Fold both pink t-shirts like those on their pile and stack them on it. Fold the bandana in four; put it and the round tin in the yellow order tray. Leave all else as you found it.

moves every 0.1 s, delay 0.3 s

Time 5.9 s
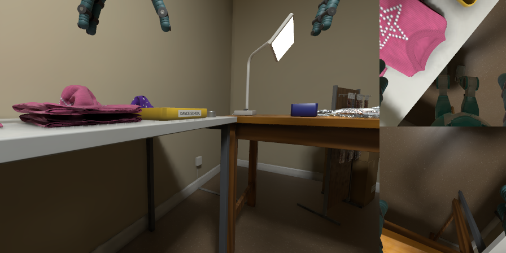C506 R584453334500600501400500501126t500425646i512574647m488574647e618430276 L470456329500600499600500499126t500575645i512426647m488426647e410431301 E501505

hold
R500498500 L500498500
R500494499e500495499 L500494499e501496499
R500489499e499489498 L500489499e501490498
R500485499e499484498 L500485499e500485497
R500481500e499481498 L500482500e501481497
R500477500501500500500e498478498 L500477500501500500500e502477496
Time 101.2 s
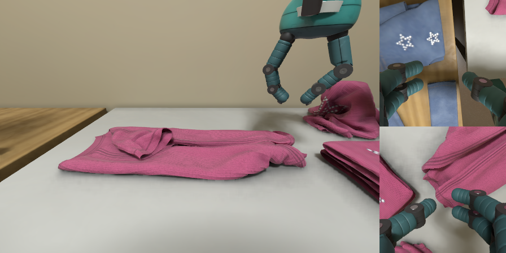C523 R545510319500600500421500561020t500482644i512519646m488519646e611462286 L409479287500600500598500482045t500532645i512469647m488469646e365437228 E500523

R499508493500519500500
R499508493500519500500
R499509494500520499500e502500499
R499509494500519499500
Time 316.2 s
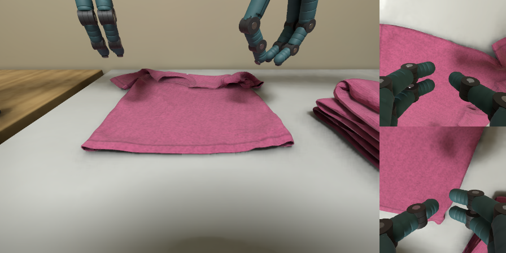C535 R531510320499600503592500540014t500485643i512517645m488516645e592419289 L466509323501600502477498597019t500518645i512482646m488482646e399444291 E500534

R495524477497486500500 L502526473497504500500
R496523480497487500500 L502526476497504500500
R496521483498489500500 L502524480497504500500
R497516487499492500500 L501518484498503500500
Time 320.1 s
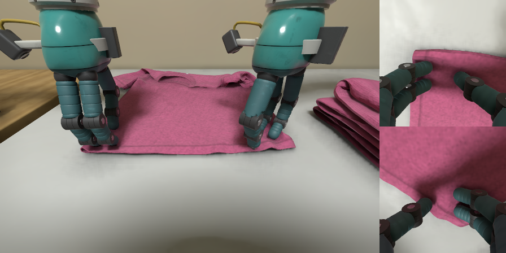C535 R526531300500600496570503571025t500479645i512520646m488521646e586429296 L468533299500600495490505599025t500522645i512480647m488479647e397457290 E500534

R498501484 L497501483
R498501483 L497501483
R498500483 L498501483
R498500483 L498501483t500499500
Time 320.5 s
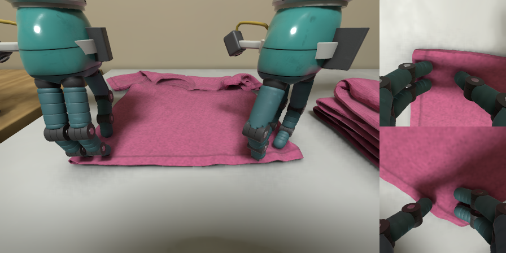C535 R526531294500600496570503571025t500479645i512521647m488521646e586429296 L467533293500600495490505599026t500522646i512480647m488479647e395457289 E500534

R498501484 L498501483
R498501484 L498501484
R499500484 L498501484t500499499
R499500485i500499500 L498501484
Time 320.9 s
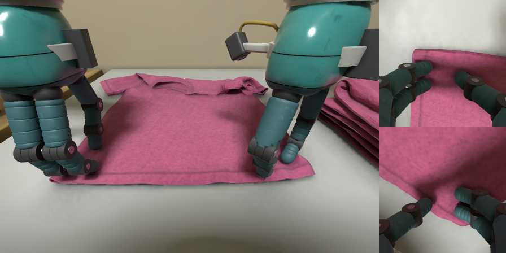C535 R525531287500600496570503571025t500479645i512521647m488521646e584428296 L466532286500600495490505599025t500522646i512480647m488479647e394457289 E500534

R499501487 L498501486
R499501489 L498500489
R499500491 L499501492
R499500494 L500501495
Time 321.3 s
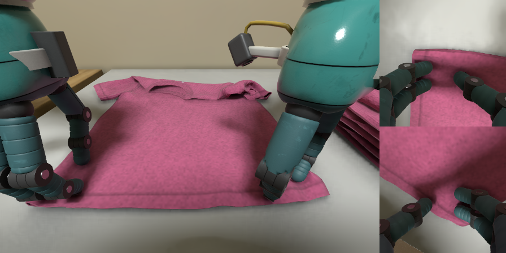C535 R524531280500600496570503571025t500479645i512521647m488521646e583428297 L466532279500600495490505599024t500521645i512480647m488479647e393458288 E500534

hold
Ri500500499 Lt500500501
hold
hold
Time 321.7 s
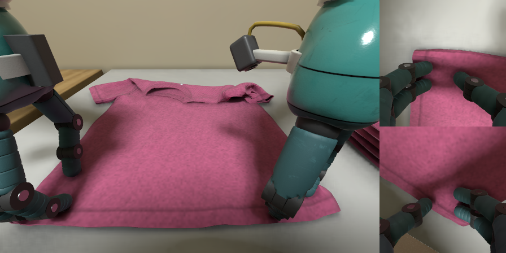C535 R524531276500600495570504571025t500479645i512521647m488521646e581429297 L465533276500600495490505599024t500521645i512480647m488479647e393459288 E500534

R500494501501498499500t500491500i500508500m500508500
R500487503502496499500t500483500i500517500m500516500 Lt500501500
R500482506503495499500t500476500i500524500m500523500
R500481510503494498500
R499481517504492498500i500511500
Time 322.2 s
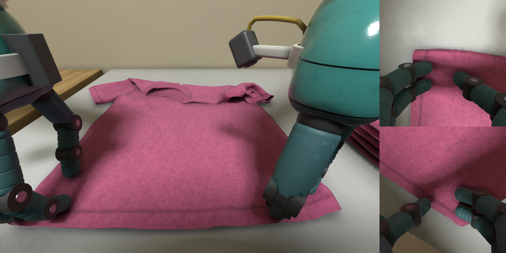C535 R524530276500600496569502573033t500475645i512524646m488524647e581428297 L465532276500600495490505599024t500521646i512480647m488479647e393458288 E500534

R499482525506491498500
R498484533506490498500
R498487538506490497500e500492496
R498490541506490497500e498495498
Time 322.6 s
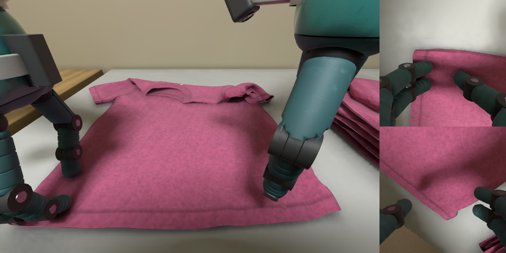C535 R524521282503600502561497579073t500454645i512545646m488544647e582422294 L465532276500600495490505599024t500521645i512480647m488479647e393459288 E500534

R499493542506490498500e498498499
R500498540506490498500e499501501 Lt500501501
R501502539507490498500e498504503
R502505539507490498500e497506504
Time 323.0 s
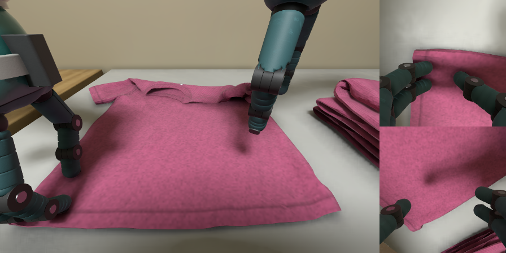C535 R523516299505599512548487587075t500454645i512545647m488545646e583418292 L465533276500600495490505599024t500521645i512480647m488479647e393459288 E500534

R502507539506490498500
R502511536506490498500
R502512533506490498500
R501513528506492498500
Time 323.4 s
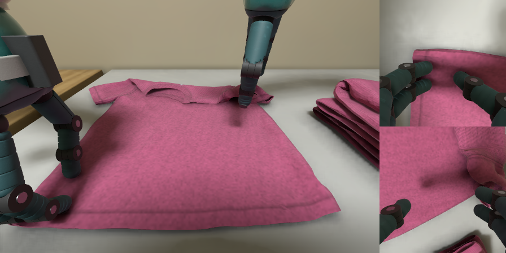C535 R523517317506597522534477591075t500454645i512545647m488545646e582420293 L465533276500600495490505599024t500521646i512480647m488479647e393459288 E500534

R500514522505493498500
R500514516504494499500
R500511511503496500500 Lt500502500
R500506505
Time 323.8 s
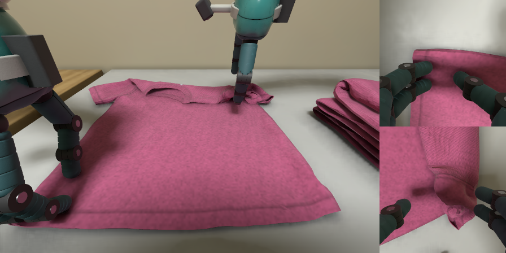C535 R524522330506595531520469593075t500454645i512545647m488545646e581425296 L465533276500600495490505599024t500521646i512480647m488479647e393459288 E500534

hold
R500500500
hold
hold
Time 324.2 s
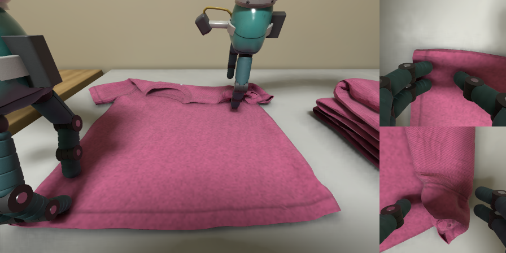C535 R524526334505594534516466593075t500454645i512545647m488545646e580429298 L465533276500600495490505599025t500522645i512480647m488479647e393459288 E500534

R500502504e495500501
R501503509
R502502513
R503501515
R502500514
R501500511
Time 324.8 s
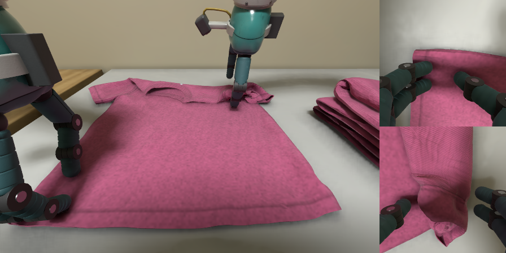C535 R524526336505594534515466593075t500454645i512545647m488545646e579428298 L465532276500600495490505599025t500522645i512480647m488479647e393458288 E500534

R500500506 Lt500501501
R500500502
hold
hold
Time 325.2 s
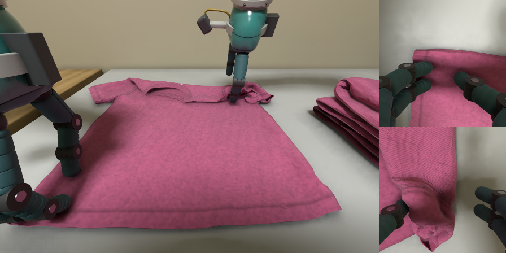C535 R525526342505594534516466593075t500454645i512545647m488545646e579430299 L465532276500600495490505599025t500522645i512480647m488479647e393458288 E500534

R501500499501500500500t500502500i500498500m500498500
Rt500505500i500495500m500495500
R500501498t500505500
R499501497t500505500i500495500m500495500
R499501497t500505500i500495500m500495500
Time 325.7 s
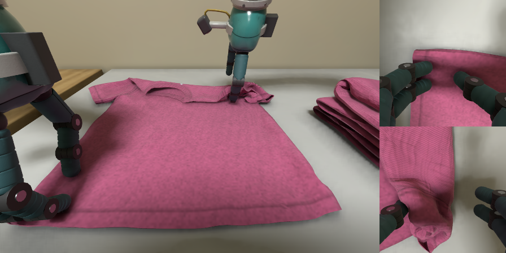C535 R525526342505594534515465592074t500454645i512545647m488545646e579430299 L465532276500600495490505599025t500521646i512480647m488479647e393458288 E500534

R499501498t500505500i500495500m500495500
R500501498t500505500i500495500m500495500
R500501497t500505500i500495500m500495500
R500500497t500505500i500495500m500495500
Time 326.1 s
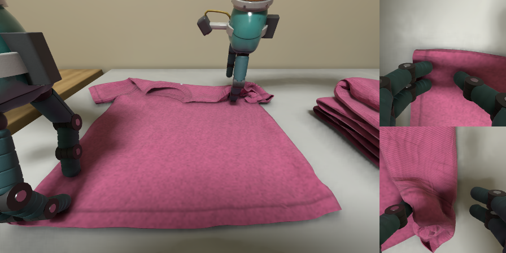C535 R525527341505594535516465592063t500460645i512539647m488539646e579430298 L465532276500600495490505599025t500521646i512480647m488479647e393458288 E500534

R499500498t500505500i500495500m500495500
R499500498t500505500i500495500m500495500 Lt500502500
R499501497t500505500i500495500m500495500
Rt500505500i500495500m500495500
